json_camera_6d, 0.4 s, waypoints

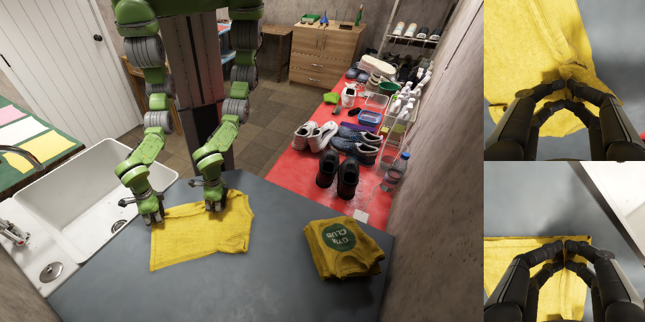R -314 214 864, 4 72 70, -25 -67 70, 0, tips 19 -8 144, 18 7 144, -18 8 144, -18 -8 144. L -89 174 872, 5 72 69, 23 -68 70, 0, tips 19 9 145, 18 -6 144, -18 -4 143, -18 5 144. Base. Camera 1621, -5 -72 -69
{"right": {"position": [-0.314, 0.214, 0.864], "rotation": [-0.967, 0.205, -0.151, -0.250, -0.666, 0.703], "gripper": 0.000, "thumb": [0.019, -0.008, 0.144], "index": [0.018, 0.007, 0.144], "middle": [-0.018, 0.008, 0.144], "ring": [-0.018, -0.008, 0.144]}, "left": {"position": [-0.089, 0.174, 0.872], "rotation": [-0.973, -0.124, 0.196, 0.227, -0.681, 0.696], "gripper": 0.000, "thumb": [0.019, 0.009, 0.145], "index": [0.018, -0.006, 0.144], "middle": [-0.018, -0.004, 0.143], "ring": [-0.018, 0.005, 0.144]}, "base": [0.000, 0.000, 0.000]}

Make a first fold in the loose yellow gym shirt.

{"right": {"position": [-0.313, 0.218, 0.860], "rotation": [-0.967, 0.205, -0.151, -0.251, -0.666, 0.703], "gripper": 0.000, "thumb": [0.019, -0.008, 0.143], "index": [0.018, 0.004, 0.143], "middle": [-0.018, 0.005, 0.143], "ring": [-0.018, -0.005, 0.143]}, "left": {"position": [-0.088, 0.178, 0.868], "rotation": [-0.968, -0.136, 0.209, 0.245, -0.679, 0.692], "gripper": 0.000, "thumb": [0.019, 0.008, 0.144], "index": [0.018, -0.005, 0.143], "middle": [-0.018, -0.006, 0.143], "ring": [-0.018, 0.005, 0.143]}, "base": [0.000, 0.000, 0.000]}
